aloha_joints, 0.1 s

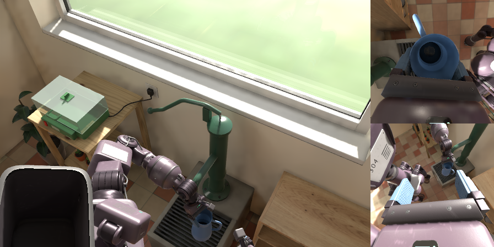R joints 75 42 -9 125 -65 89 -21, 499 -64 1147, -32 78 -54, 92 39 2, 94. L joints 23 61 -29 124 -128 54 -11, 501 233 704, 26 -43 -86, -86 -52 0, 75. Torso joints 138. Camera 352 -381 2127, 11 63 -77, 98 -22 -5
[0.395, 1.067, -0.507, 2.161, -2.226, 0.940, -0.191, 0.79, 1.302, 0.740, -0.161, 2.175, -1.128, 1.547, -0.368, 1.00, 0.138]

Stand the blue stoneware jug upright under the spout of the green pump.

[0.287, 1.055, -0.527, 2.096, -2.271, 0.818, -0.255, 0.69, 1.300, 0.740, -0.161, 2.176, -1.128, 1.547, -0.368, 1.00, 0.138]
